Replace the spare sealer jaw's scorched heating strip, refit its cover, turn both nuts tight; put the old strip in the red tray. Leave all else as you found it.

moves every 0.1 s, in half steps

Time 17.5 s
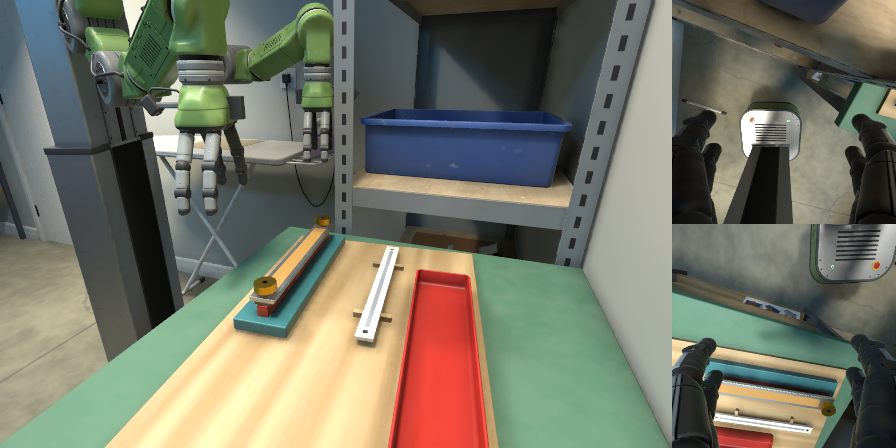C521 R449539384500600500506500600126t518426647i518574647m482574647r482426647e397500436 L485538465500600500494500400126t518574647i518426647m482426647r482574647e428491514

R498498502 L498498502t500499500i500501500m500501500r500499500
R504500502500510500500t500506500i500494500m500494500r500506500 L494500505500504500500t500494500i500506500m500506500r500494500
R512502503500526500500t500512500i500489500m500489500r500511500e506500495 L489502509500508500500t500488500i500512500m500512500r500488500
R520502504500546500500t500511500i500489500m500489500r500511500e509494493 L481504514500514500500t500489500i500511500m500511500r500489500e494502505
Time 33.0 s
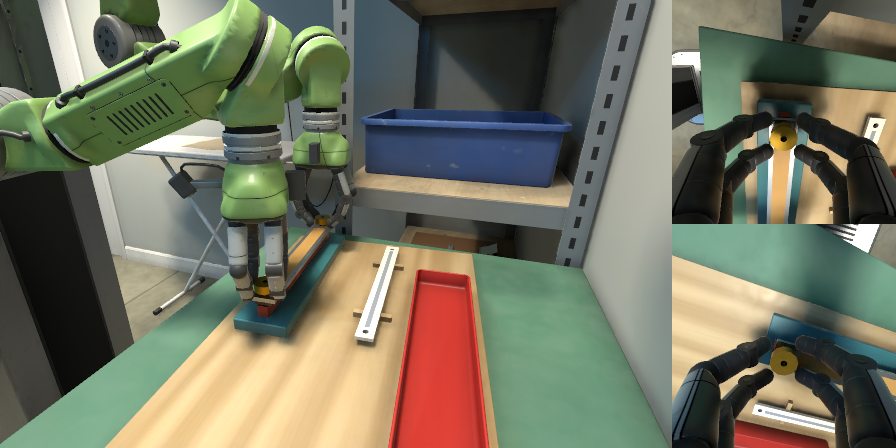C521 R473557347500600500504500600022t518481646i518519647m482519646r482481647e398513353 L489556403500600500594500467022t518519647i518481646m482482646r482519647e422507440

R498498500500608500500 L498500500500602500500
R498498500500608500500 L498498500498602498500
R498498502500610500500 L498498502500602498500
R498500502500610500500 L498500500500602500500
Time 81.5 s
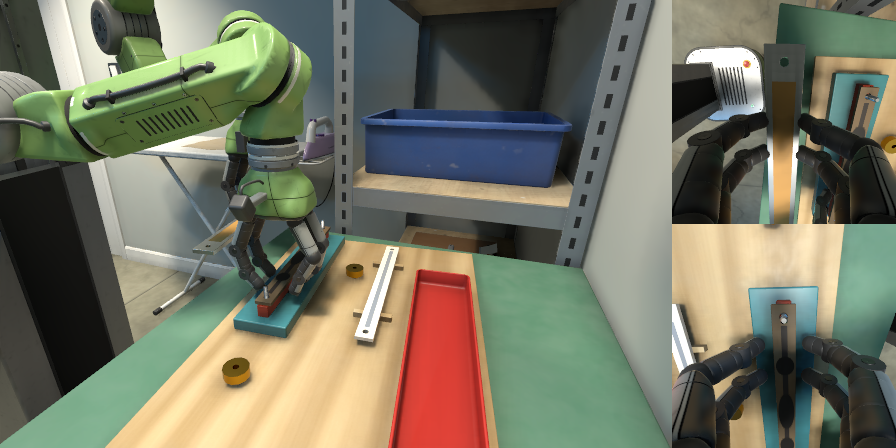C521 R476561358500600500404500528035t518474646i518526647m482526646r482475646e400509355 L462551401500600500596500473024t518519645i518479646m482479646r482519645e405511449

Rt500510500i500489500m500489500r500511500
Rt500511501i500488500m500488500r500512500
Rt500504499i500492498m500493498r500507498
Rt501518491i500472485m500473486r500527486
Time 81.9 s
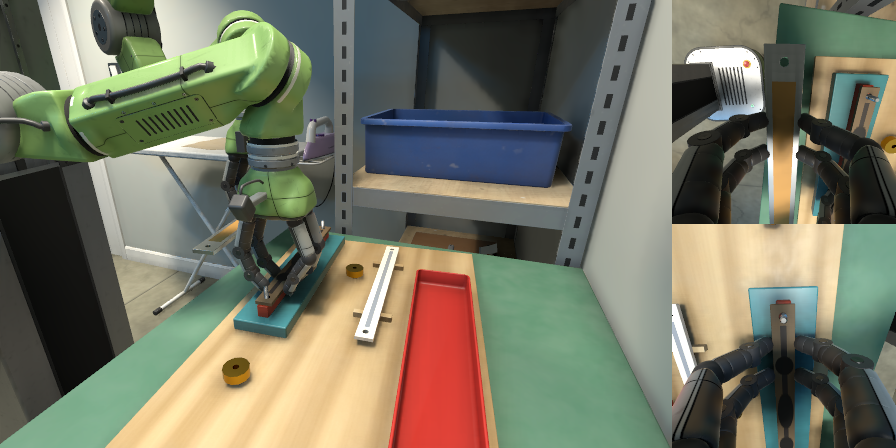C521 R476561358500600500404500528018t518483646i518517647m482517646r482483647e400509355 L462551401500600500596500473024t518519645i518479646m482479646r482519645e405511449

Rt501533479i500453466m500454467r500546467
Rt500540470i500447452m500447453r500554452
Rt500539471i500447453m500448454r500553453
Rt500538472r500552454
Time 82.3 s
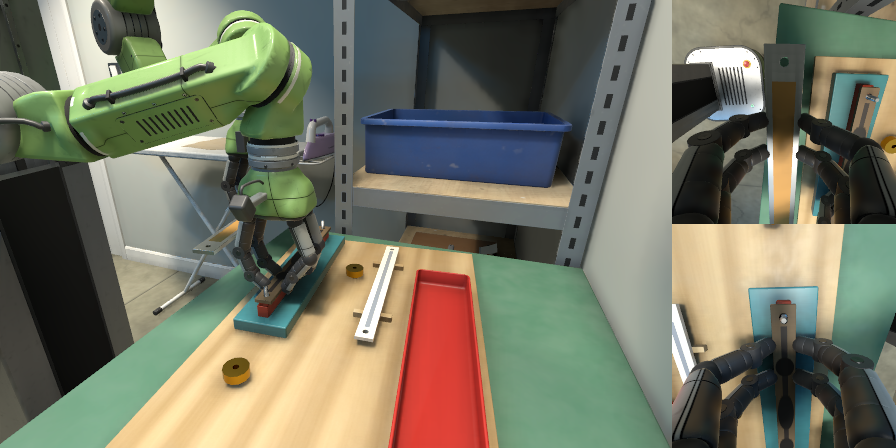C521 R476561358500600500404500528014t519486644i518516645m482516645r482485645e400509355 L462551401500600500596500473024t518519645i518479646m482479646r482519645e405511449

R498494500t500538473
R498488500r500551455
R498484500
R498482500
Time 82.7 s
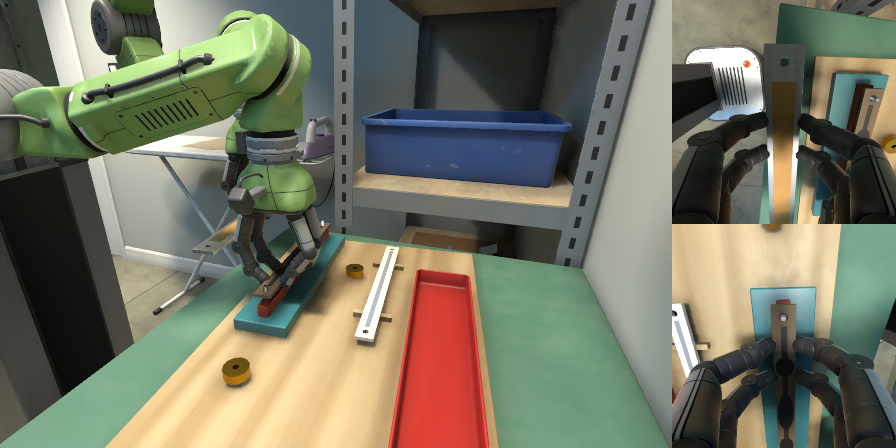C521 R476559358500600500404500528014t518486644i518516645m482516645r482485645e400509355 L462551401500600500596500473024t518519645i518479646m482479646r482519645e405511449

R498480502
R498478502
R498476500
R500476498
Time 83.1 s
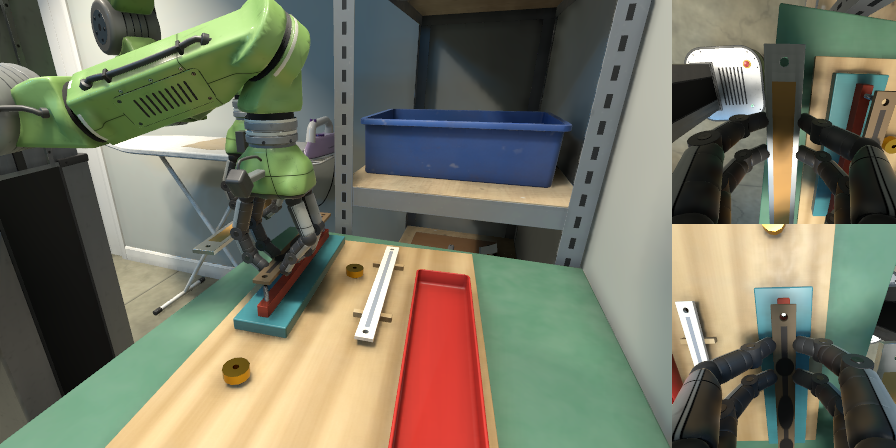C521 R476554358500600500404500528014t518486644i518516645m482516645r482485645e400507355 L462551401500600500596500473024t518519645i518479646m482479646r482519645e405511449

R503474494
R516476480
R535486464
R549494447
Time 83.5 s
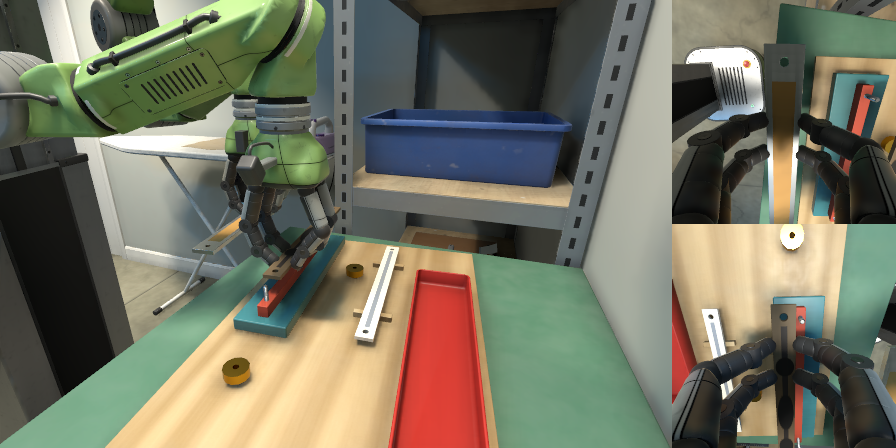C521 R482550352500600500404500528014t518486644i518516645m482516645r482485645e405504354 L462551401500600499596500473024t518519645i518479646m482479646r482519645e405511449

R562498434 Li500556453m500556453r500446457
R569498427
R571498425
R573498423
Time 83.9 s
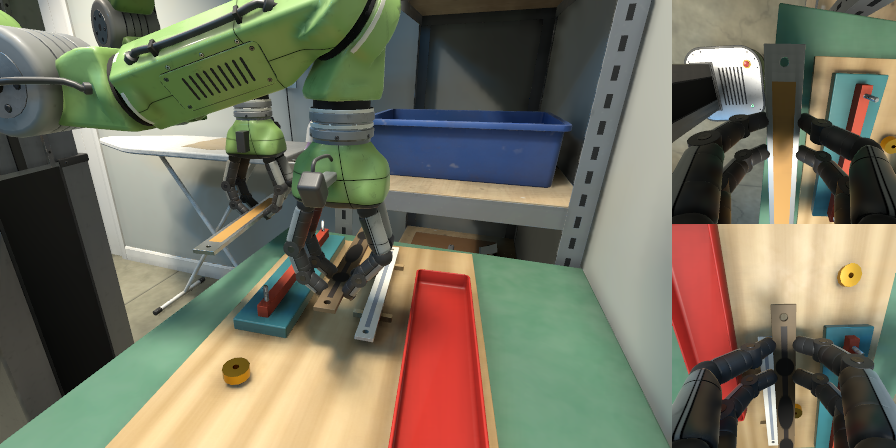C521 R497550336499600501404499528014t518486644i518516645m482516645r482485645e420500349 L462551401500600500596500473024t518519645i518479646m482479646r482520645e405511449

R571496425
R566500431
R558508438
R547516449
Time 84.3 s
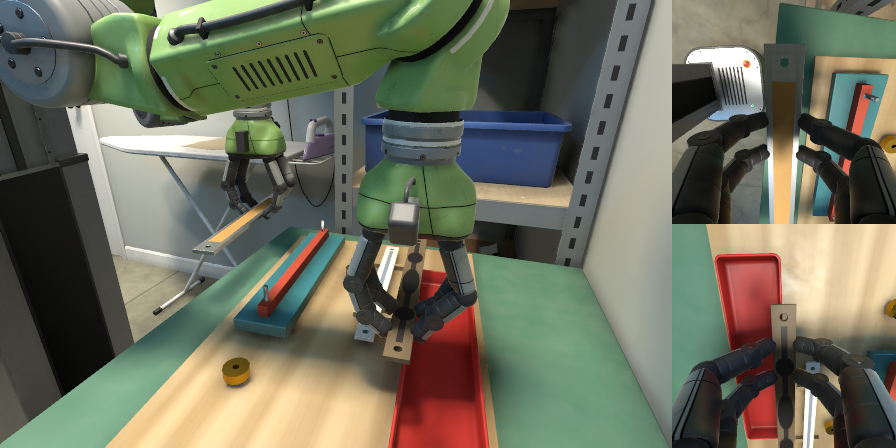C521 R512552321499600501404499528014t518486644i518516645m482516645r482485645e436493341 L462551401500600500596500473024t518519645i518479646m482479646r482520645e405511449

R537524462
R526526473
R518522480
R511514489
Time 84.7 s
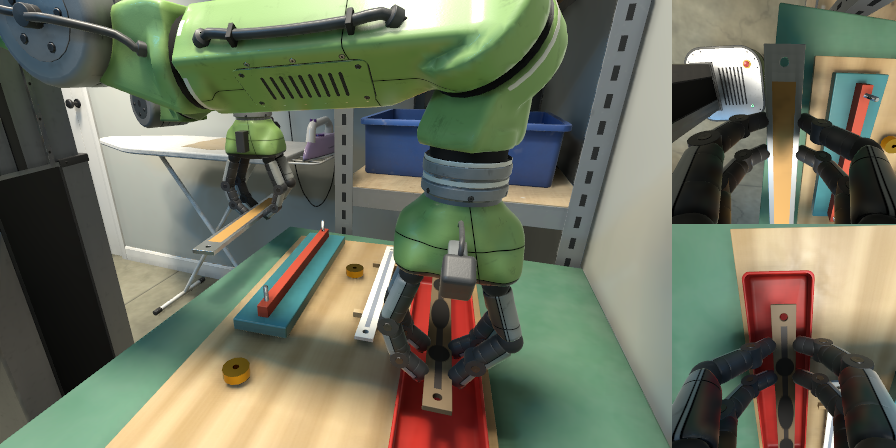C521 R517557315499600500404499528014t518486644i518516645m482516645r482485645e443489337 L462551401500600500596500473024t518519645i518479646m482479646r482520645e405511449

R504506498
hold
hold
hold
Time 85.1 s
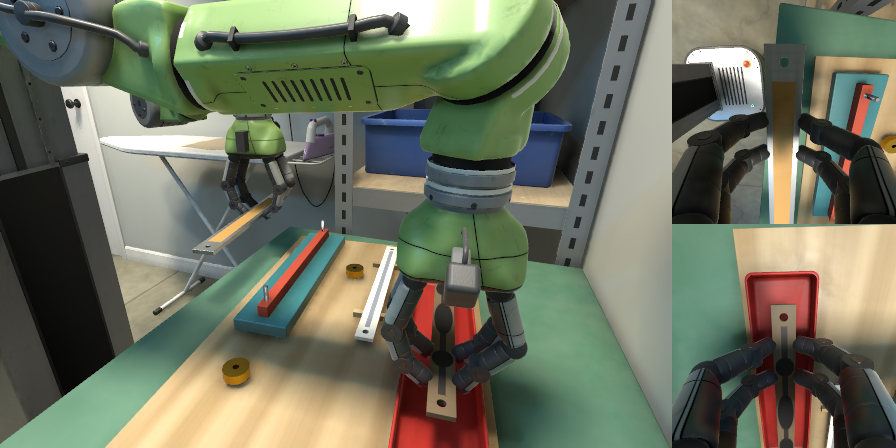C521 R518558314500600500404500528014t518486644i518516645m482516645r482485645e444489336 L462551401500600500596500473024t518519645i518479646m482479646r482520645e405511449

L498498502
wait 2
R496496502
Rt500537474i500446452
hold
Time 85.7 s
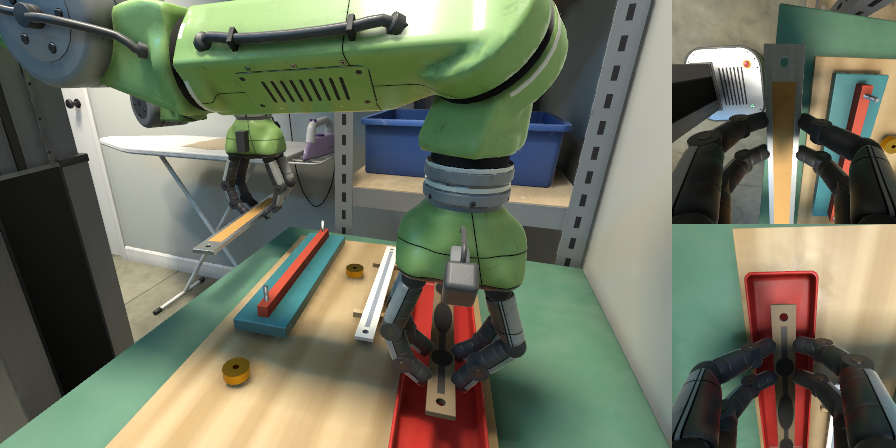C521 R518558315500600500404500528014t518486644i518516645m482516645r482485645e443489337 L462551401500600500596500473024t518519645i518479646m482479646r482520645e405510449

R498498502
R498504502
R498514502496500500500
R498522502494500501500
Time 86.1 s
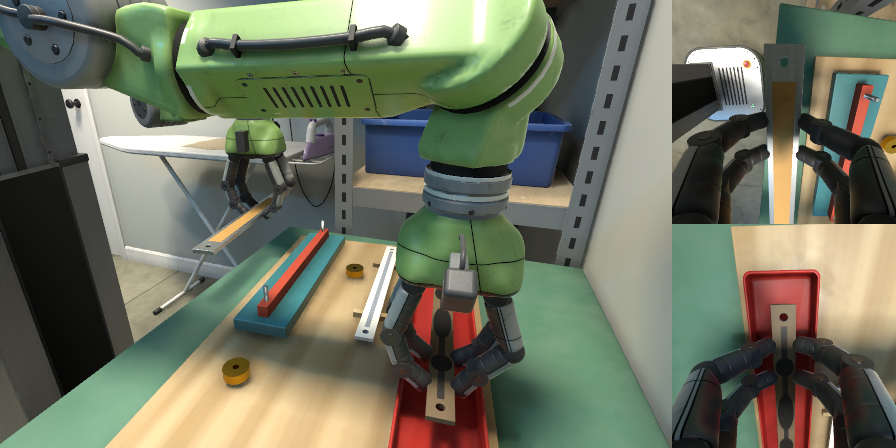C521 R518560315500600498404500527014t518485644i518516645m482516645r482485645e444489337 L462551401500600500596500473024t518519645i518479646m482479646r482520645e405510449

R498526502492500503500
R500522502492500503500
R500516502
R498510502498500500500
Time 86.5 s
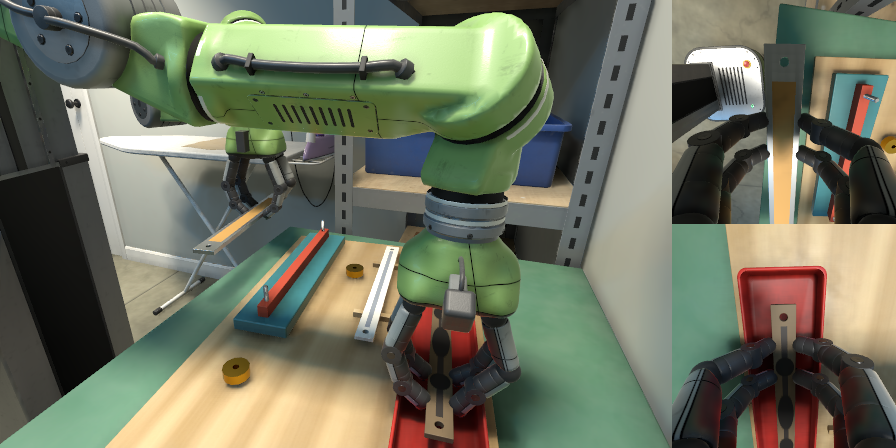C521 R518565315498600494404499528014t518485644i518516645m482516645r482485645e445489338 L462551401500600500596500473024t518519645i518479646m482479646r482520645e405510449

R498502500498500498500
R496498500
hold
hold
Rt500521489i501466481m501467482r501532482
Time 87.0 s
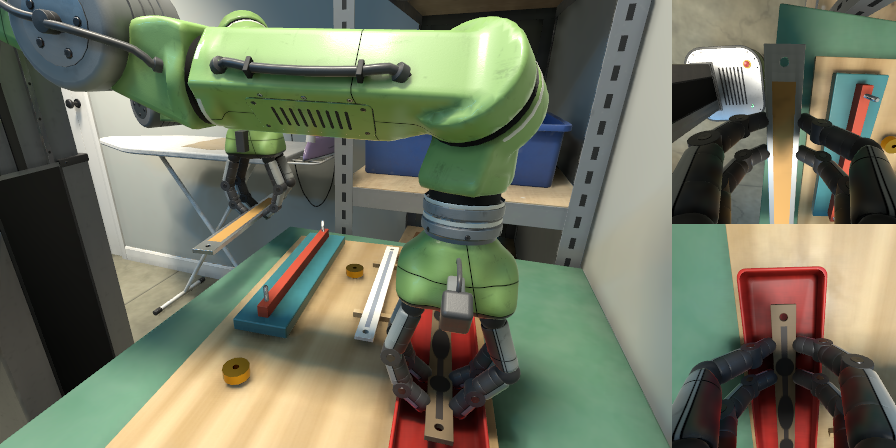C521 R518565315498600494404500528014t518485644i518516645m482516645r482485645e445490338 L462551401500600500596500473024t518519645i518479646m482479646r482520645e405510449

R498496502t500499500i500499500m500499500r500501500
R498494502i500501500m500501500r500499500
R496494500t500499500i500501500m500501500
R496490500t500499500i500501500m500501500r500500499
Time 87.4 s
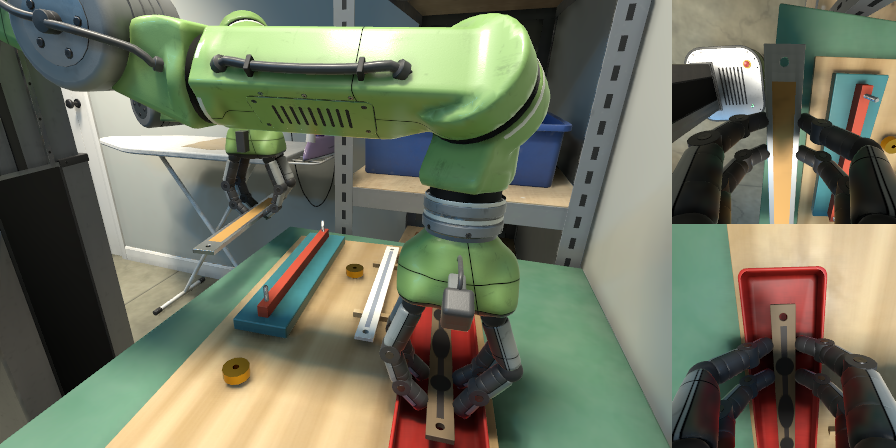C521 R518565315498600494404500528020t518483645i518518646m482519646r482483646e445490338 L462551401500600500596500473024t518519645i518479646m482479646r482520645e405510449

R498484502t500498500i500501500m500501500r500499500
R498472502504500500500t500497500i500503500m500502500r500497500
R495464507510500499500
R487468527510500497500i500504500m500503500r500496501
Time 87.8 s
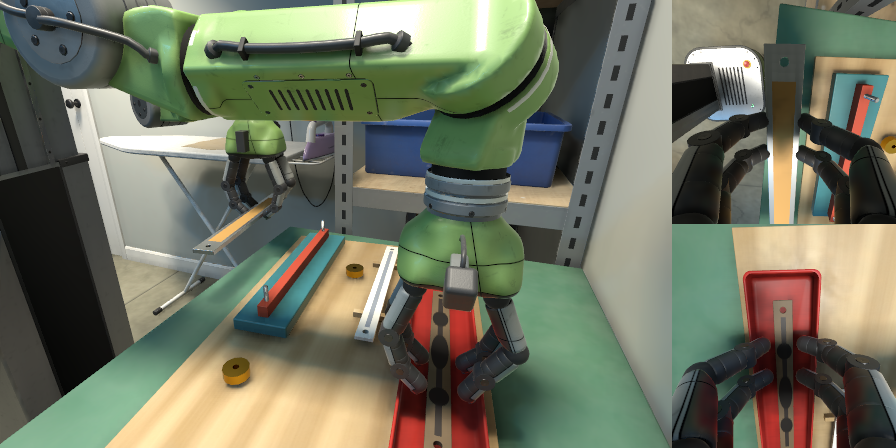C521 R518559315499600497404500528025t518480645i518521646m482520646r482480645e444489338 L462551401500600500596500473024t518519645i518479646m482479646r482520645e405510449

R477482556508500497500t500498501m500503500r500496501
R472494579t500497501m500503500
R469500591t500497501r500498500
R469504591t500498501i500501500
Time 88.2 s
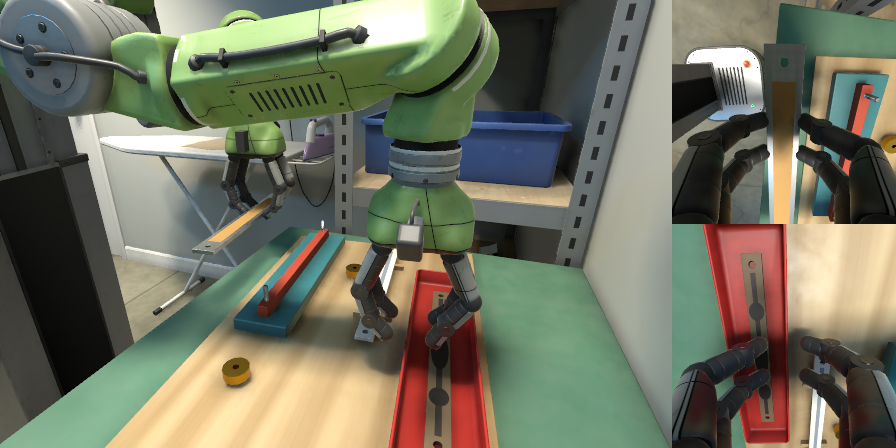C521 R513557331501600500404501528030t518477646i518523646m482523646r482477646e436496345 L462551401500600500596500473024t518519645i518479646m482479646r482520645e405510449

R472504581r500499500
R476504567
R481504552
R486502540
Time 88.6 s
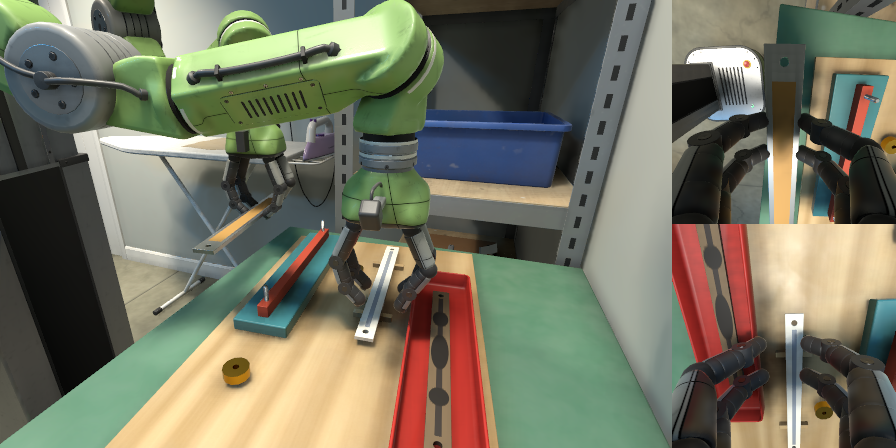C521 R508558346500600500404500528032t518476647i518524646m482524646r482476646e430500351 L462551401500600499596500473024t518519645i518479646m482479646r482520645e405510449

R489500529
R492500517
hold
hold
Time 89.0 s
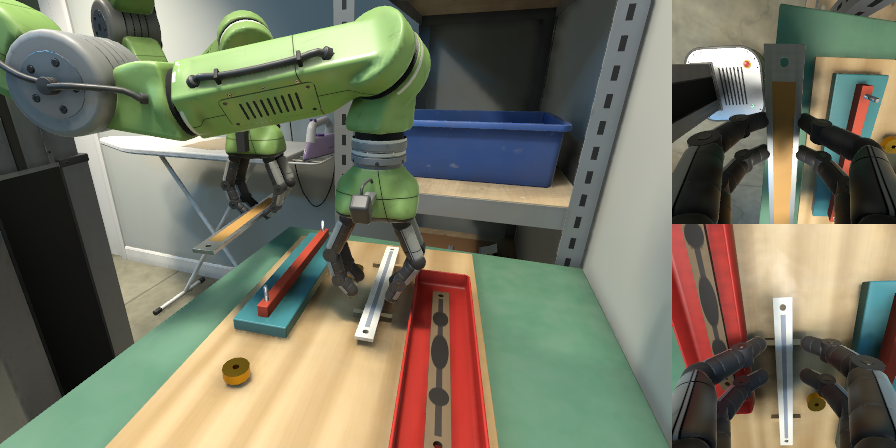C521 R506559350500600500404500528032t518476647i518524646m482524646r482476646e429501353 L462551401500600499596500473024t518519645i518479646m482479646r482520645e405510449

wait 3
R498500498
hold
R498498500
hold
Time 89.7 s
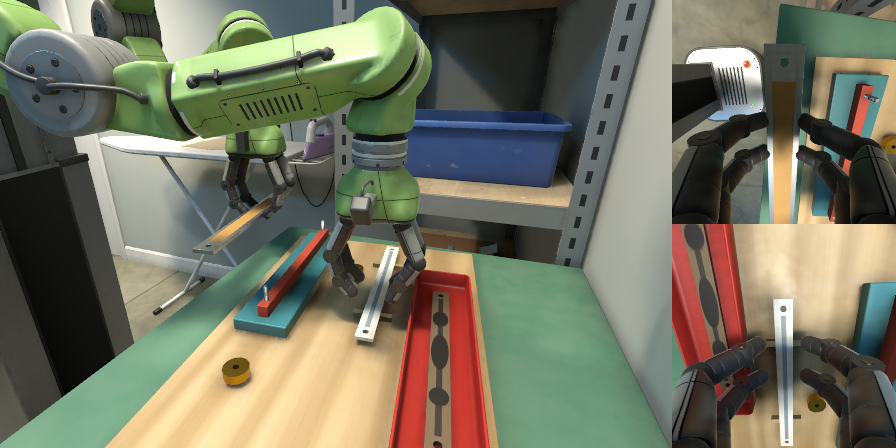C521 R506559350500600500404500528032t518476647i518524646m482524646r482476646e429501353 L462551401500600500596500473024t518519645i518479646m482479646r482520645e405510449

Lt500460475r500446458
R498500500t500501500i500499500m500499500r500501500
R498512500t500506498i500492498m500493498r500508498
R498524500t500501500i500499500m500499500r500501500
R496530502m500501501
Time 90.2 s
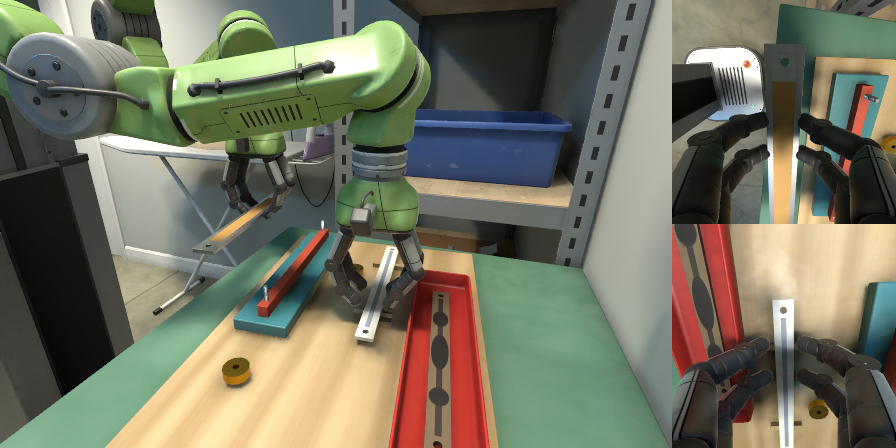C521 R506563350500600500404500528026t518479646i518521646m482521645r482479646e429502353 L462551401500600500596500473024t518519645i518479646m482479646r482520645e405510449

R496530502
R496524500
R498516500
R498506500
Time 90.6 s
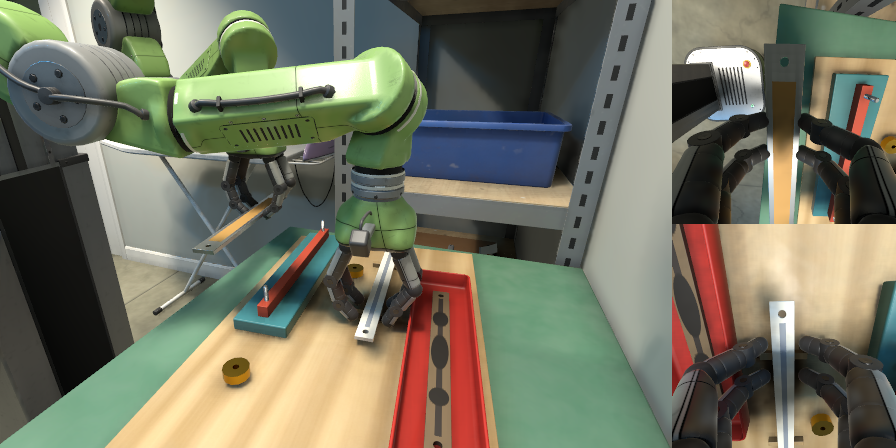C521 R506568350500600501404500528029t518477646i518523646m482523647r482478646e429503353 L462551401500600500596500473024t518519645i518479646m482479646r482520645e405510449

hold
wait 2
Rt500505500i500495500m500495500r500505500
Rt500510500i500490500r500509500
Rt500505500i500496500m500495500r500504500
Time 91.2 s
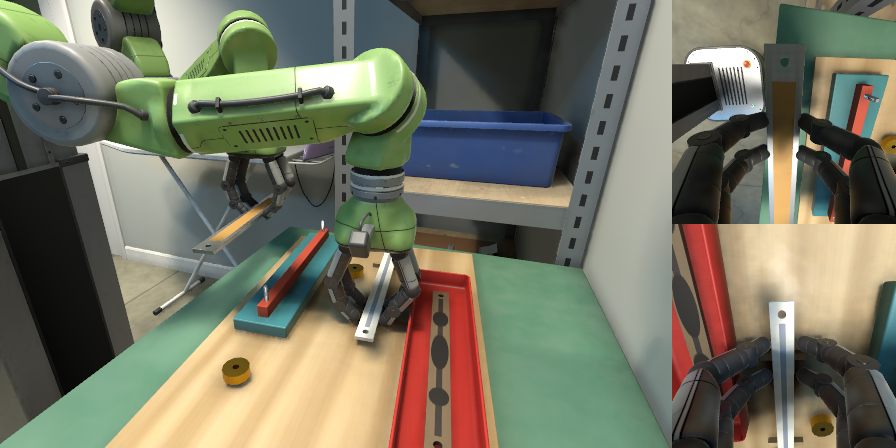C521 R506568350500600500404500528020t518482647i518519646m482519647r482481646e428503353 L462551401500600500596500473024t518519645i518479646m482479646r482520645e405510449

Rt500502500m500495500r500504500
Rt500509497i500487496m500488496r500511496
Rt500527486i500463479m500465480r500536480
Rt500540473i500448458m500449459r500551459
Rt500542468i500445451m500447452r500553452
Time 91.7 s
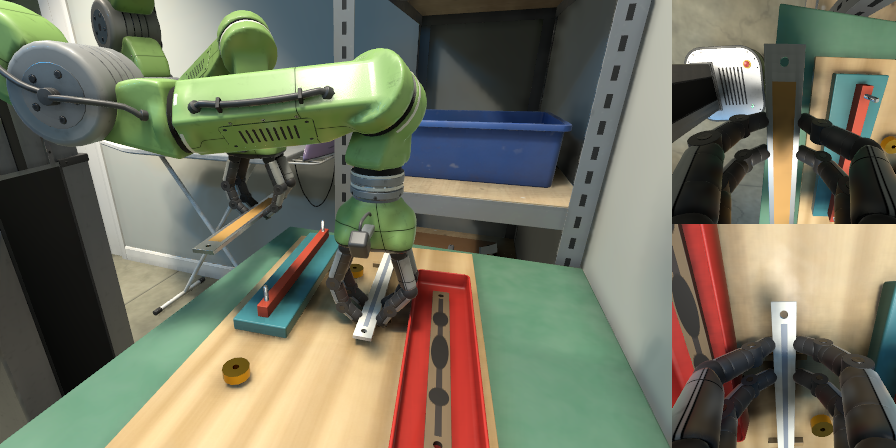C521 R506568350500600500404500528015t518485646i518516646m482516646r482485646e428503353 L462551401500600500596500473024t518519645i518479646m482479646r482520645e405510449

R498496500m500447453r500553453
R498490500
R498480502t500540470i500445451
R498468502
